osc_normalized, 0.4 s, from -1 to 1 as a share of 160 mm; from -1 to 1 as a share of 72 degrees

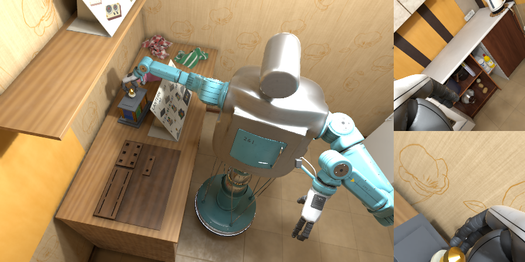R -143 -747 205, -1 1 -100, 19 -98 -1, 33, tips 15 22 125, 24 71 125, 6 70 125. L 375 171 473, 0 0 -100, -100 0 0, 96, tips 15 12 123, 21 -106 124, 4 -106 125. Base. Camera 722 -114 1271, -56 -14 -82, -33 94 7

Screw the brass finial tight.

[-0.002, 0.006, 0.002, -0.002, -0.001, 0.527, 0.31, 0.000, 0.000, 0.000, 0.000, 0.000, 0.000, 0.000, 0.000, 0.000, 0.000, 0.000, 0.000, 0.000, 0.000, 0.000, -1.00, 0.000, 0.000, 0.000, 0.000, 0.000, 0.000, 0.000, 0.000, 0.000, 0.000, 0.000, 0.000]
